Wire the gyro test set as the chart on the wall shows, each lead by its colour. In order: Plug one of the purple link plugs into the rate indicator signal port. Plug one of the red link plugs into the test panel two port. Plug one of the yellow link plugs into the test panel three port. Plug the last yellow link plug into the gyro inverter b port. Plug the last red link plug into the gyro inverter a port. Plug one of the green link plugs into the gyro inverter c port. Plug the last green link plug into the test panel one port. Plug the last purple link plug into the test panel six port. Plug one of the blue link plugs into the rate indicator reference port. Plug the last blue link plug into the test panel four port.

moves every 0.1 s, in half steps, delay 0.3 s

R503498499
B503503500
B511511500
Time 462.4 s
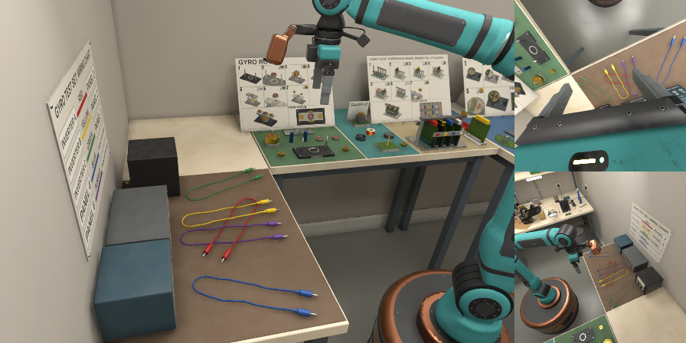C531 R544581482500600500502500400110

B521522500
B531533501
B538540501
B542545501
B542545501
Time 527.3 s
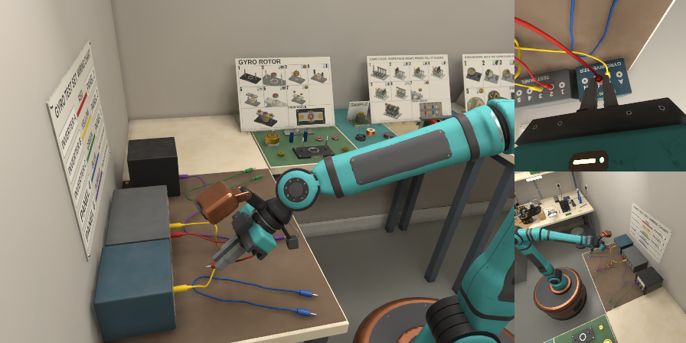C531 R483644389430569480528500404011

R460546473
R472538487
R484522495
hold
hold
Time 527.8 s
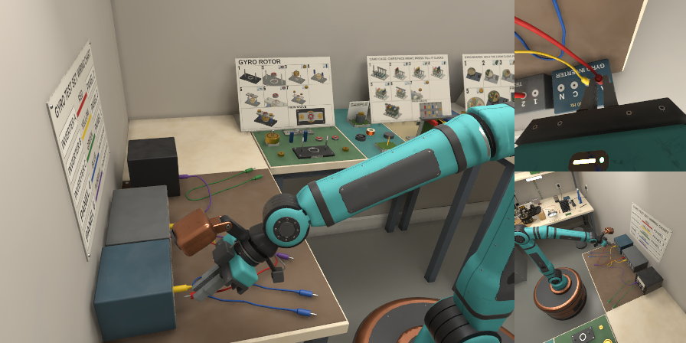C531 R474651378429568482524500403011

hold
hold
R496498500
R492498497502500501500
R489498498
R492498497
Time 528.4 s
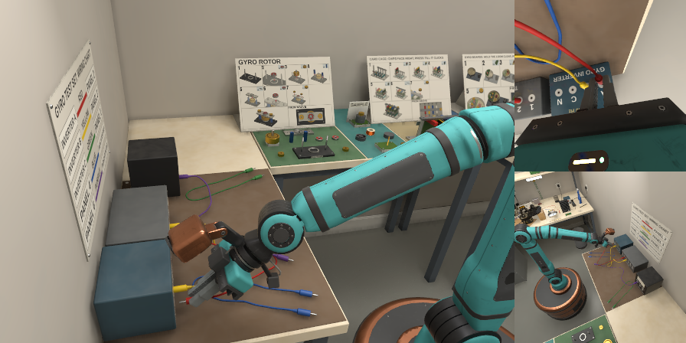C531 R473652377429568482524500403011

R489498498
R486498496
R482498496
R480498494
R475498494
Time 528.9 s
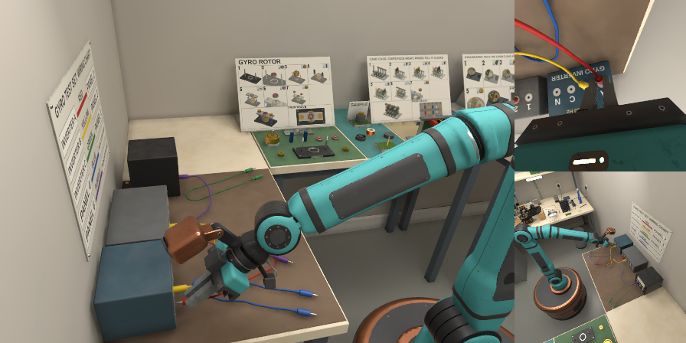C531 R471652377429568482524500403011

R475498494
hold
hold
hold
R492498497
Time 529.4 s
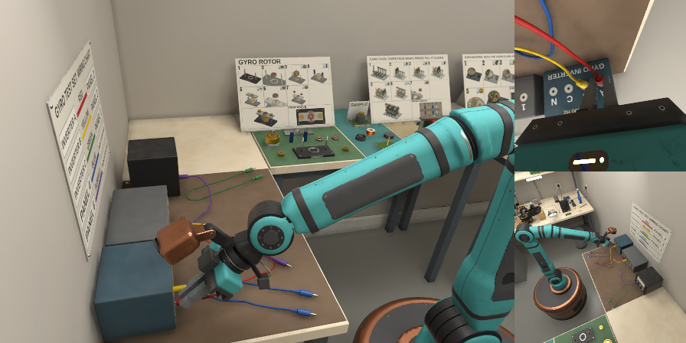C531 R468652376429568482524500403011

hold
hold
R498498499
R503498499
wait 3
R503498499499500502512
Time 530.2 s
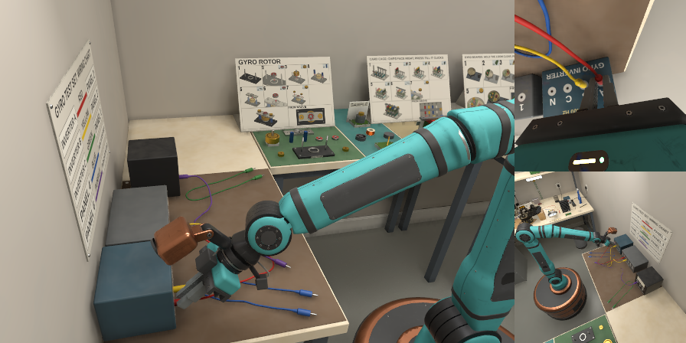C531 R467652376429568483524500403011

hold
hold
hold
R508490503
R518474504
R534454521500504500500
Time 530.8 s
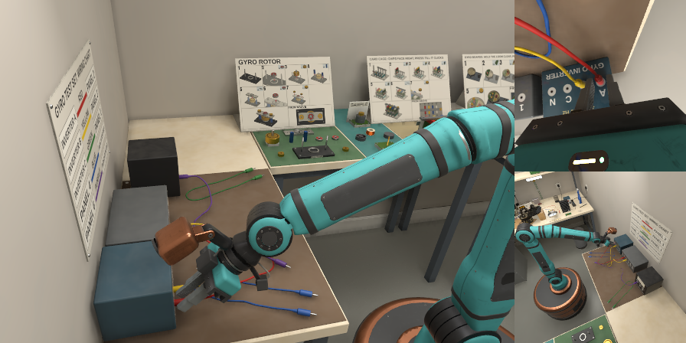C531 R468652376428567482524500403023

R549434550500512500500
R554430588501526498500
R547442629501542498500
R538460661500556496500
R532472683499564497500
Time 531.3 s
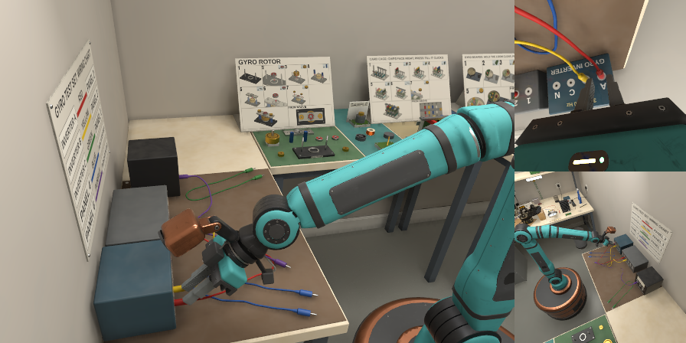C531 R472646380428567484521500402023

R529480695501570498500
R528484700503574499500
R532488702503576499500
R532492702503580499500
R535494701503584499500
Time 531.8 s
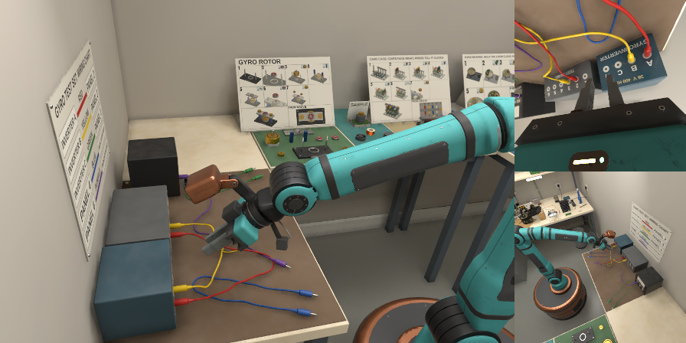C531 R480639414429569513481499402023

R538498699504588500500
R541502691504592500500
R543506680504596500500
R543510669506596499503
R544512655506598499500
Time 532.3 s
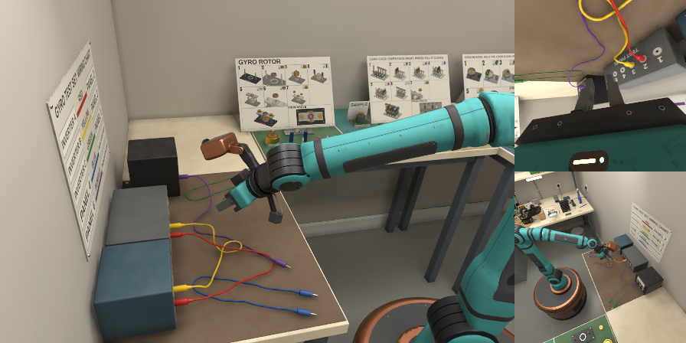C531 R486639451446570547434499425023

R545512644506596499500
R544514634506598499500
R543514624504596498500
R544514615504596498500
R542514606506596499500
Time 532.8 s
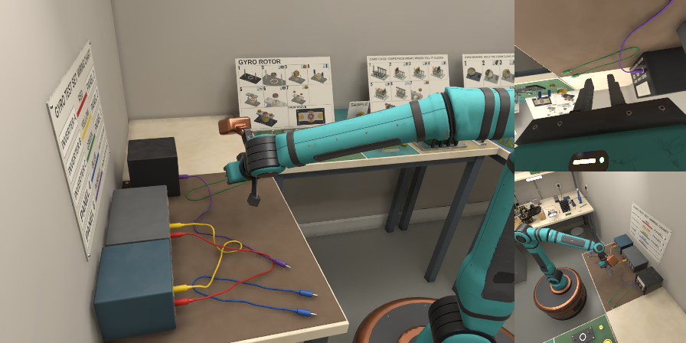C531 R493641478479569569404500471026

R543516600507596497500
R541518597507596497500
R540524591505594496500
R536530582505588496500
R532538570505578496500
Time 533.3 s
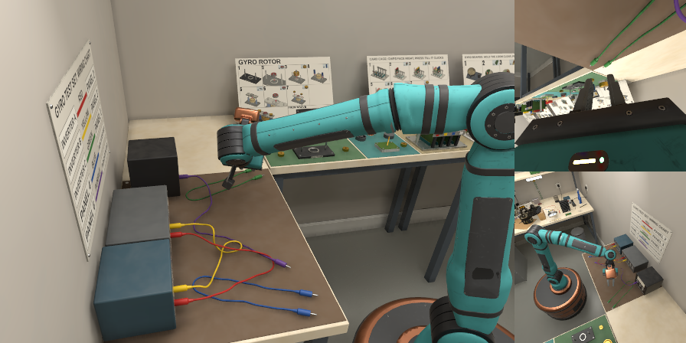C531 R501645501528568568407500537026

R524542553502562497500
R516542534502542497500
R510534518501524498500
hold
hold
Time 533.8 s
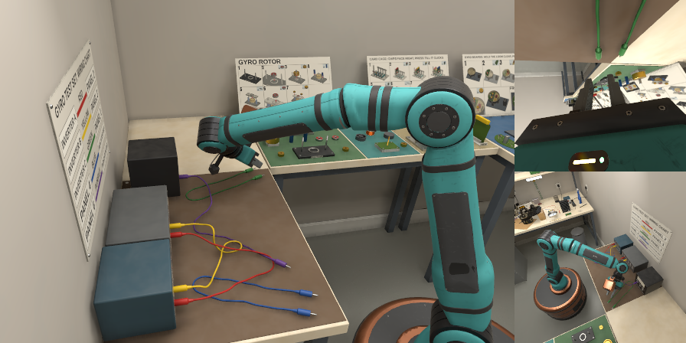C531 R506651513556566550433500574026

hold
hold
R506520501502504497500
R511540505505508492500
R511552505505510492500
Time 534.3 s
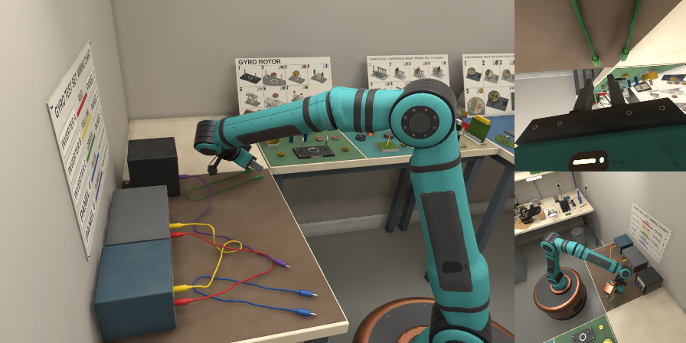C531 R507654515560565546439500579026

R507548504
R504532500
R503518499
hold
R501504498
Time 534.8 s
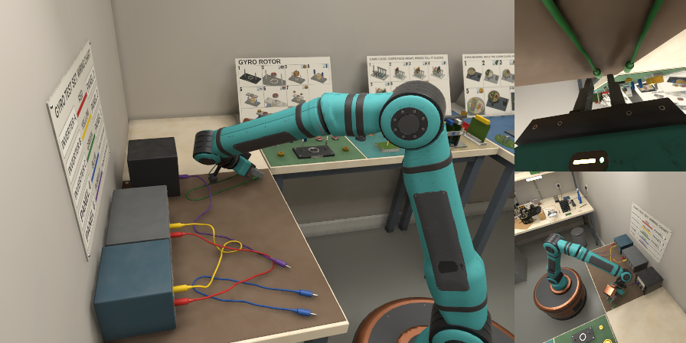C531 R508662516564562545442500582026

hold
R501498498500500500474
hold
hold
hold
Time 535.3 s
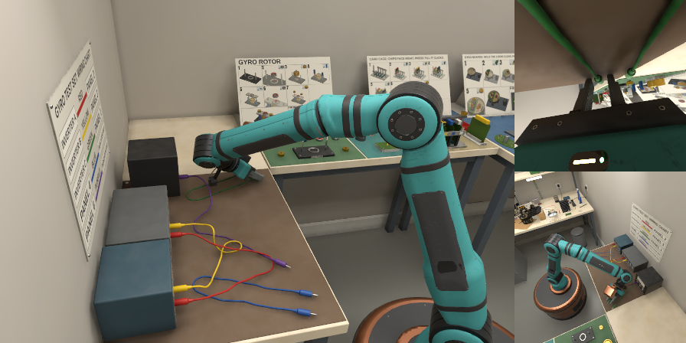C531 R508664516565562545442500582015

R503492499
R503480499
R501462498
R502444497
R502442497
R502456497
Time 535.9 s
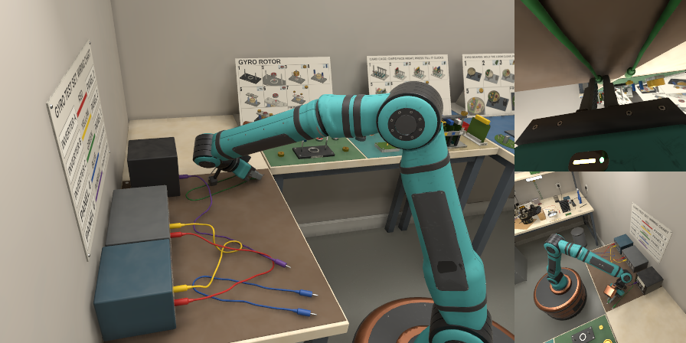C531 R508662516565562545442501582012

R503474499
hold
hold
hold
hold
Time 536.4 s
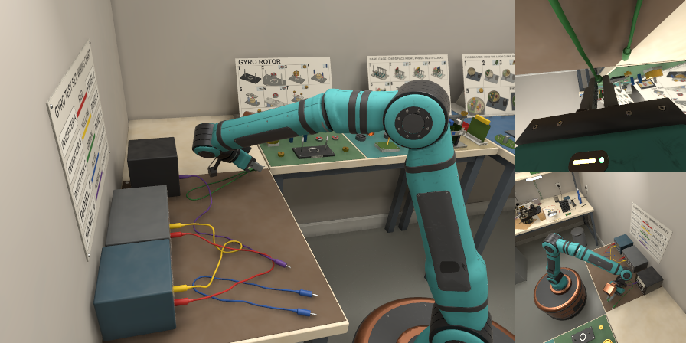C531 R508655516565562545442501582012

hold
hold
R502496497
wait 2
R500484493500492500500
R497470486499484502500
R489458472499464502500
R483452459498446503500
R476452445498430503500
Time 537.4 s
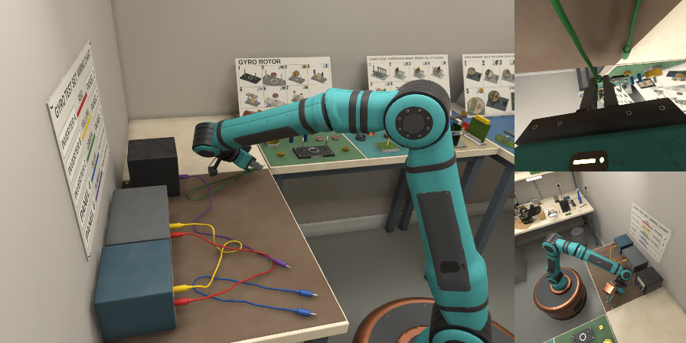C531 R508654515564562546441501581012

R473458438496422502500
R470464434496418502500
R470468431496416502500
R469472429496414502500
R469472426494414501500
